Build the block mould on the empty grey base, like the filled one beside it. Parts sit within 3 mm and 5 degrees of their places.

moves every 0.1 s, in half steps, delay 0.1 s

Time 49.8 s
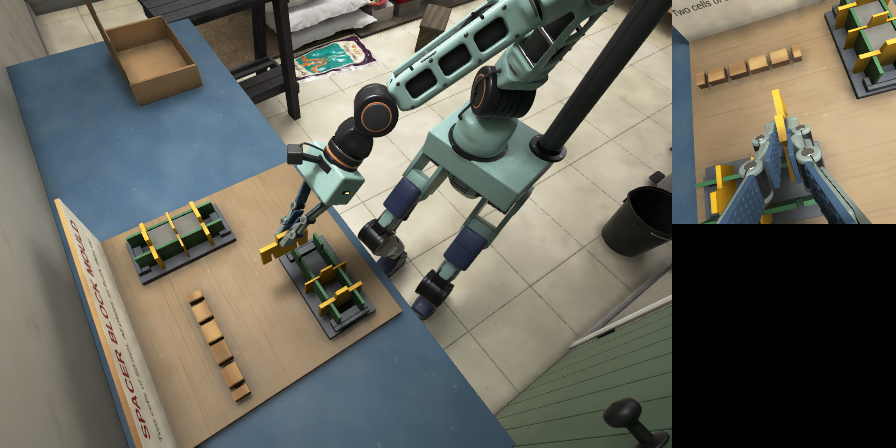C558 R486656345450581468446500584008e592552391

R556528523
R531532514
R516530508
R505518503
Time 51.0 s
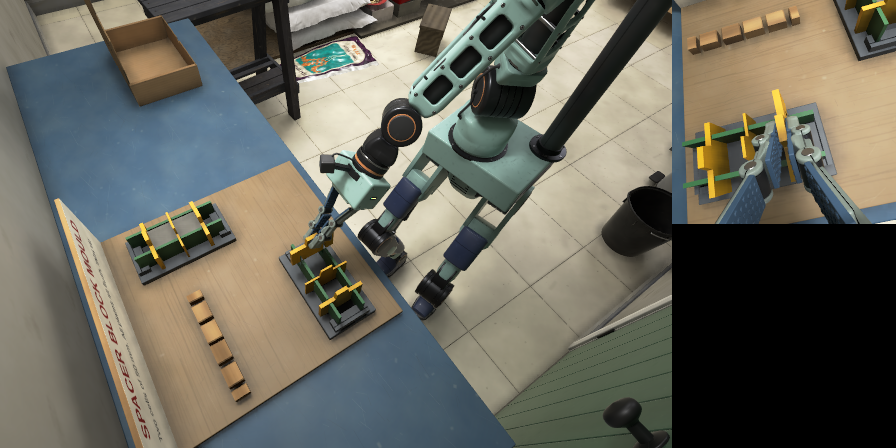C558 R499667351451581469446500584008e592549400

R500524500
R502522501e456500529
R503516502e454500537
R501516503e456502536
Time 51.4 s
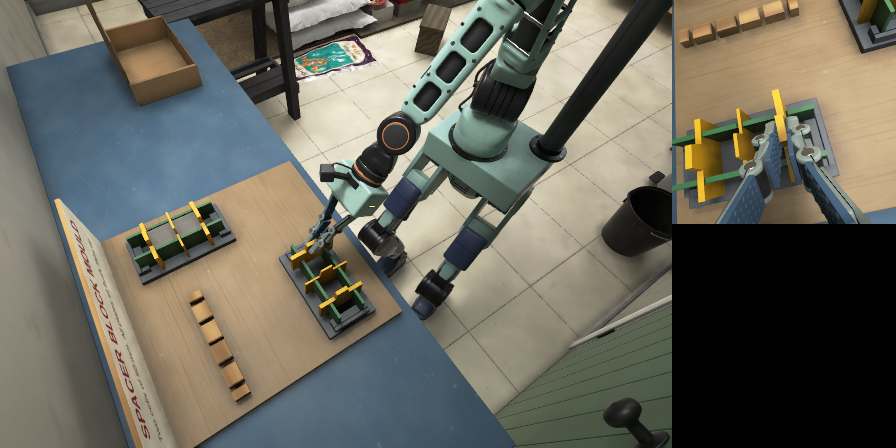C558 R499672351451581469446500584008e584549403

R499520502e455506526
R500520500e460508520
R500516500e469506512
R500512500e481506505
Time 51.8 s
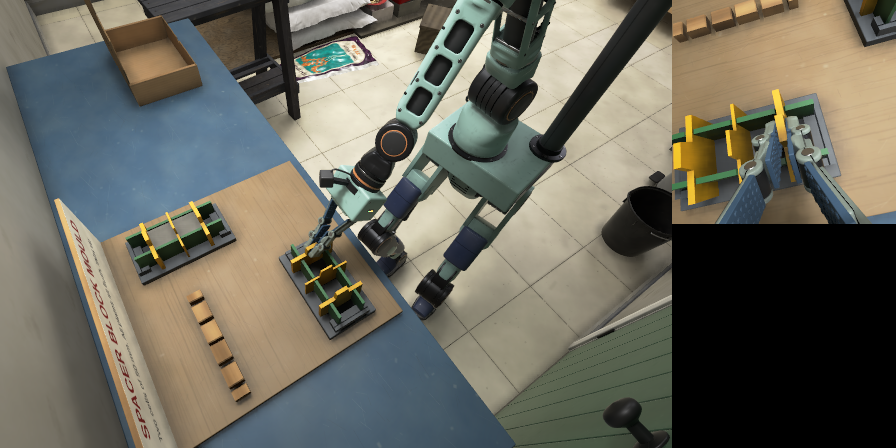C558 R499677351451581469446500584008e574550409

Re492504502
hold
hold
R501502498500500500520
